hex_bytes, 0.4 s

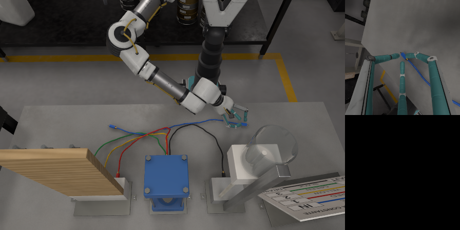R 322 908 492, 66 75 -6, -74 67 7, 20, tips 0 -17 199, 14 9 200, -14 8 200. Base. Camera 1738, 0 87 50, 100 0 0

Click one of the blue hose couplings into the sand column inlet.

7E681081A7FF7E77ECE1A800800800800800800800800800800800800
